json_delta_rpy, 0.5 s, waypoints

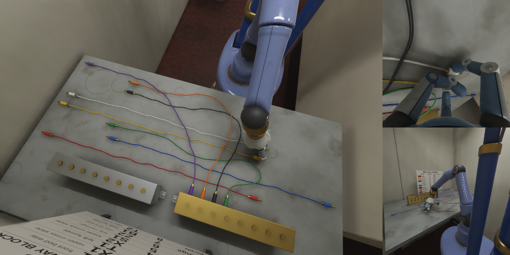R 460 116 5, -1 38 -93, -3 92 38, 29, tips 0 28 102, 18 10 132, -17 10 132. Base. Camera 706 -96 676, -34 -9 -94, -30 95 2

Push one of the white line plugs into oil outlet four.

{"arm": {"position": {"x": -0.2, "y": 0.7, "z": -9.4}, "grip": 0.20, "thumb": {"thumb_x": 0.0, "thumb_y": 0.1, "thumb_z": -1.6}, "index": {"index_x": 0.2, "index_y": 0.5, "index_z": -0.1}, "middle": {"middle_x": -0.5, "middle_y": 0.4, "middle_z": 0.1}}, "base": {"forward": 0.2, "left": 0.0, "turn_left": 0.0}}
